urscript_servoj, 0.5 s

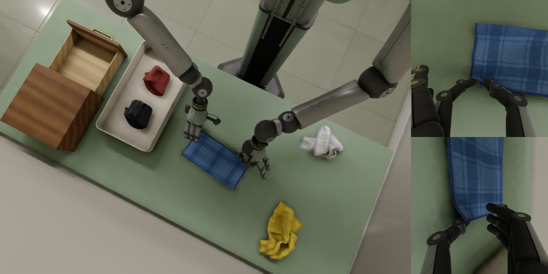R joints 57 30 -125 90 8 -46 116, 514 -110 813, 62 16 -77, 78 -5 62, 30, tips 0 -26 146, 23 21 147, 0 21 146, -23 21 147. L joints 10 21 -46 87 0 -63 134, 519 133 811, 43 6 -90, -6 -99 -10, 12, tips 0 16 144, 23 -93 137, 0 -14 146, -23 -93 137. Torso joints 925. Base. Camera 622 -5 1783, -12 -6 -99, -46 89 0
servoj([1.0013, 0.5311, -2.1895, 1.5690, 0.1479, -0.8077, 2.0326]) # right
rq_move(195) # right
set_thumb([0.000, -0.026, 0.146]) # right
set_index([0.023, 0.021, 0.147]) # right
set_middle([0.000, 0.021, 0.146]) # right
set_ring([-0.023, 0.021, 0.147]) # right
servoj([0.1686, 0.3721, -0.8036, 1.5225, -0.0051, -1.1047, 2.3429]) # left
rq_move(230) # left
set_thumb([0.000, 0.016, 0.144]) # left
set_index([0.023, -0.093, 0.137]) # left
set_middle([0.000, -0.014, 0.146]) # left
set_ring([-0.023, -0.093, 0.137]) # left
set_torso([0.925])
set_base([0.000, 0.000, 0.0000])

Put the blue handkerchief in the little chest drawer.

servoj([0.9951, 0.6294, -2.1677, 1.7443, 0.2031, -0.8913, 1.9145]) # right
rq_move(201) # right
set_thumb([0.000, -0.023, 0.145]) # right
set_index([0.023, 0.021, 0.146]) # right
set_ring([-0.023, 0.022, 0.147]) # right
servoj([0.0803, 0.4543, -0.7364, 1.7138, -0.0512, -1.1825, 2.3532]) # left
rq_move(202) # left
set_thumb([0.000, 0.023, 0.145]) # left
set_index([0.023, -0.103, 0.129]) # left
set_middle([0.000, -0.021, 0.147]) # left
set_ring([-0.023, -0.102, 0.129]) # left
set_base([0.000, 0.000, -0.0001])
